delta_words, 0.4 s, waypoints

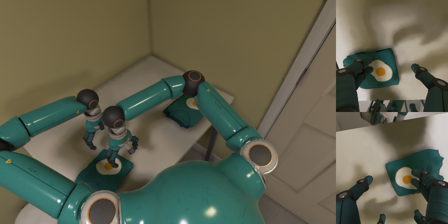R -168 749 433, 0 100 0, -71 0 -71, 84, tips 0 -51 146, 12 50 147, -12 50 146. L -272 750 513, -1 100 1, 70 0 71, 85, tips 0 52 145, 12 -50 147, -12 -50 147. Base. Camera 1646, 0 75 66, 100 -1 0

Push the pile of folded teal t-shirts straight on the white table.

R right 1 away 1 tipaway 0 close 1t500500500i500500500m500500500 L right 1 away 1 open 1t500500500i500500500m500500500 B543449381
